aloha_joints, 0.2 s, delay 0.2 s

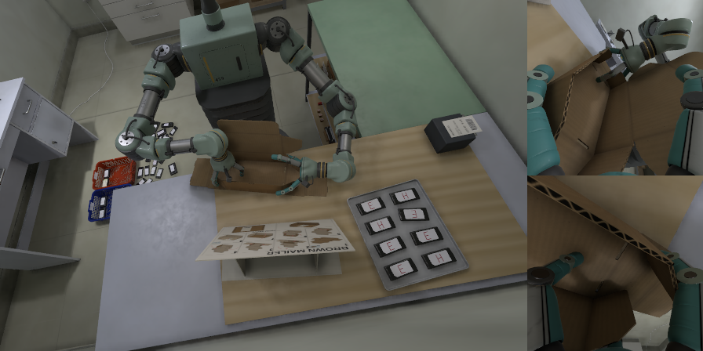R joints 85 27 -92 112 -131 111 -23, 432 -98 870, -2 -6 -100, -32 -95 6, 112, tips 0 -58 147, 57 35 147, -57 34 149. L joints 54 36 -55 66 -69 104 -124, 499 108 937, -31 -95 -9, -2 -9 100, 142, tips 0 93 139, 81 -47 139, -83 -48 137. Torso joints 326. Base. Camera 926 90 1785, -44 -4 -90, 17 98 -13
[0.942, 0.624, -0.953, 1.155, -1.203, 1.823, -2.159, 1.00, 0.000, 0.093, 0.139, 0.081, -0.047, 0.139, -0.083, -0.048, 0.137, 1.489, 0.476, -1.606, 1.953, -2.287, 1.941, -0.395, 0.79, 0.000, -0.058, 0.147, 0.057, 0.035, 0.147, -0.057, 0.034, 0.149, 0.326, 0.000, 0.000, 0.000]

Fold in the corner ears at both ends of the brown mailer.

[0.941, 0.618, -0.952, 1.149, -1.201, 1.824, -2.167, 1.00, 0.000, 0.093, 0.140, 0.080, -0.046, 0.140, -0.077, -0.045, 0.141, 1.494, 0.428, -1.634, 1.907, -2.286, 1.957, -0.407, 0.76, 0.000, -0.060, 0.147, 0.052, 0.030, 0.149, -0.056, 0.033, 0.149, 0.326, 0.000, 0.000, 0.000]
